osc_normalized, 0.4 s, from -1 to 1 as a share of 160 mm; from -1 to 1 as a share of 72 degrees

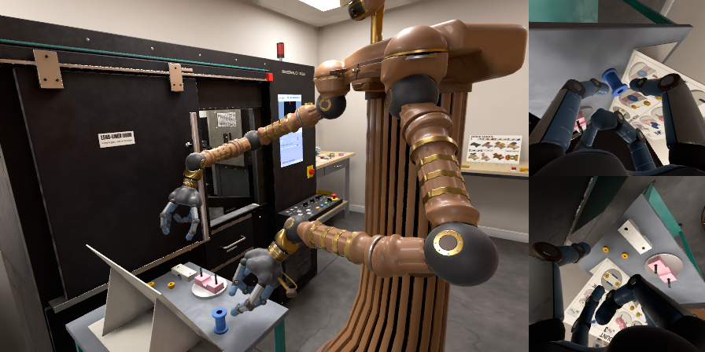R 775 -183 1049, 34 26 -90, -60 80 0, 129, tips 0 -74 179, -26 0 113, 0 75 179, -49 0 179. L 604 178 951, 71 -4 -71, 6 100 0, 71, tips 0 45 179, 33 0 179, 0 -45 179, 26 0 113. Base. Camera 665 937 1492, -22 -95 -22, -97 23 -5

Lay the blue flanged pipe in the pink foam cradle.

[0.002, 0.002, 0.001, 0.000, 0.000, 0.000, -0.32, 0.000, 0.000, 0.000, 0.000, 0.000, 0.000, 0.000, 0.000, 0.000, 0.000, 0.000, 0.000, 0.114, -0.008, -0.187, 0.000, 0.000, 0.000, 0.28, 0.000, 0.000, 0.000, 0.000, 0.000, 0.000, 0.000, 0.000, 0.000, 0.000, 0.000, 0.000, 0.000, 0.000, 0.000]
